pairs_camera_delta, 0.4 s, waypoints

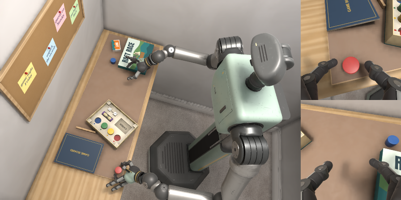R -138 -181 1521, -80 33 51, -10 -90 43, 72, tips 0 -46 145, 23 102 129, 0 44 147, -23 102 129. L -170 387 1300, -72 -2 69, 48 -74 48, 53, tips 0 36 145, 23 -102 129, 0 -34 147, -23 -103 129. Base. Camera 1408, 14 -44 -89

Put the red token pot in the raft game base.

R: position x=+0 y=+0 z=+0 grip=+1 thumb thumb_x=+0 thumb_y=+0 thumb_z=+0 index index_x=+0 index_y=+0 index_z=+0 middle middle_x=+0 middle_y=+0 middle_z=+0 ring ring_x=+0 ring_y=+0 ring_z=+0 | L: position x=-5 y=+11 z=+23 rotation rx=+0.0 ry=-0.1 rz=+0.0 grip=+1 thumb thumb_x=+0 thumb_y=+0 thumb_z=+0 index index_x=+0 index_y=+1 index_z=+0 middle middle_x=+0 middle_y=+0 middle_z=+0 ring ring_x=+0 ring_y=+0 ring_z=+0 | base forward=+0 left=+0 turn_left=+0.0
